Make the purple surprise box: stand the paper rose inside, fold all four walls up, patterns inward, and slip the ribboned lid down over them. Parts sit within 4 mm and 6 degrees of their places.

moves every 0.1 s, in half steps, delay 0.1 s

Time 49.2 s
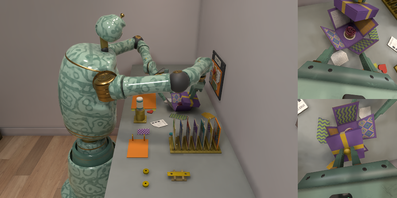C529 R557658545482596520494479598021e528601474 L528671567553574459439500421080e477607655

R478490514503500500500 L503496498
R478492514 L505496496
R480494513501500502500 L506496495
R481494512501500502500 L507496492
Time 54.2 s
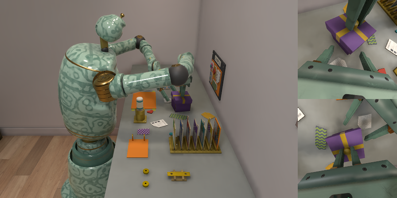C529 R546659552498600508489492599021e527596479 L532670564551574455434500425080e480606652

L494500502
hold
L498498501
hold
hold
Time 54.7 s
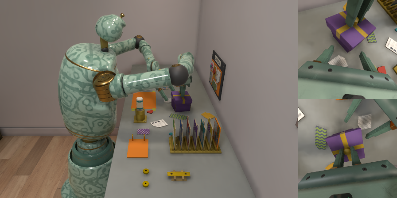C529 R546659552498600508489492599021e527596479 L531670564551574455434500425080e479606653

hold
R497502500498500497500
R497506500495500494500
R496508498491500492500
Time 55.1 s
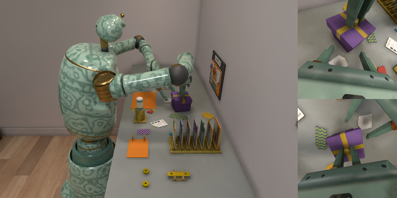C529 R546659552500600506488494599021e527596479 L531670564551574455434500425080e479606653

R498510497490500490500
R498510497493500490500
R496508498495500494500
R497508500
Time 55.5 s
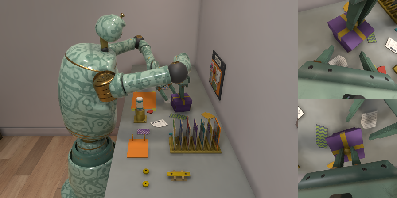C529 R546661551507600500488500599021e527594482 L531670564551574455434500425080e479606653

hold
R499508498
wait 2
R499502498 L498496501
R499498498498500501539 L497492502e497488502
R497496500 L494484505e494482505
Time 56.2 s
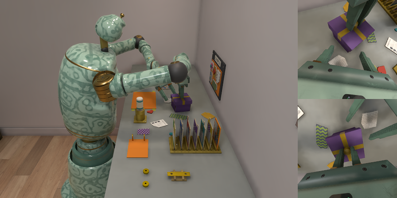C529 R546661551507600500488501599021e527594482 L531670565551574455434500425080e479605653

L488478507e489482508
R500488500 L486474508e488480507
R500476500 L487474510
R499456498 L487474510
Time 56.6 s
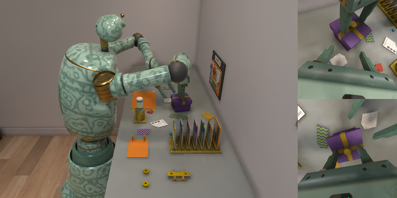C529 R546659551506600500488501599060e527593482 L529665566551574455434500425080e476601655

R499440498 L487472510
R500434500 L487474510
R498436501 L489478508
R499450498 L492484506
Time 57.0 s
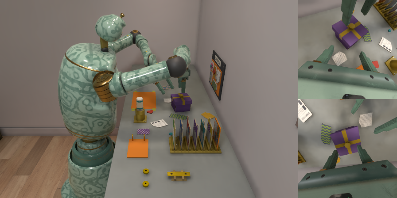C529 R546646551506600500488501599060e524585482 L526660568551574455434500425080e473597657

R499468498 L495488504
R500486500
L497498500
hold
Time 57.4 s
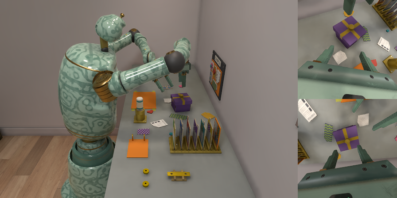C529 R546641551506600500488501599060e523583482 L526658569551574455434500425080e472596658

hold
hold
hold
hold
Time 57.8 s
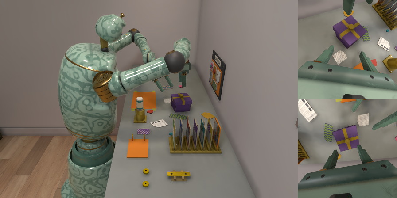C529 R546641551506600500488501599060e523583482 L526658569551574455434500425080e472596658

hold
hold
hold
hold
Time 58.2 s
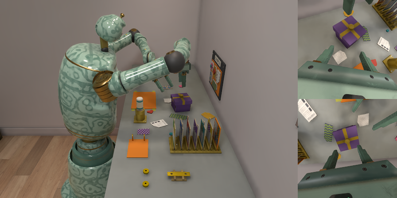C529 R546641551506600500488501599060e523583482 L526658569551574455434500425080e472596658

done
